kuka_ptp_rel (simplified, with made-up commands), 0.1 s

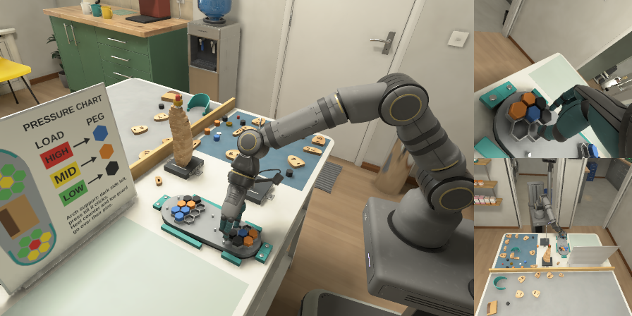R joints -8 36 3 87 44 50 -95, 521 190 44, 0 0 -100, 21 98 0, 20, tips 13 17 104, 13 63 105, 5 36 62. Torso joints 514. Base. Camera 405 650 596, 20 -79 -58, -95 -29 7

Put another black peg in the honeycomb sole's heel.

PTP_REL {A1 -0.05, A2 -0.24, A3 -0.09, A4 -0.16, A5 -0.15, A6 0.32, A7 0.31}
GRIP(20.9)
